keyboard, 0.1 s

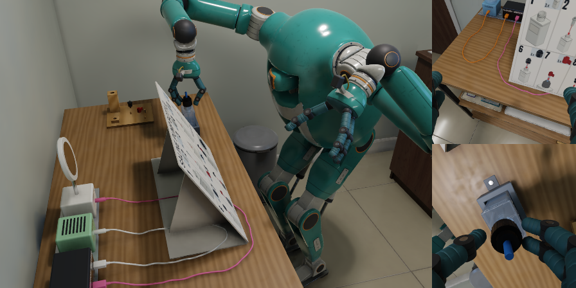R -108 618 1221, -2 100 1, -98 -2 18, 38, tips 0 -28 145, 12 27 146, -12 27 146. L 203 486 759, -68 61 -41, -50 3 87, 126, tips 0 75 145, 12 -74 147, -12 -74 147. Base. Camera 1542, -1 55 84, 100 2 0

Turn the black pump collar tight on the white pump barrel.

R> r1 q11 x1
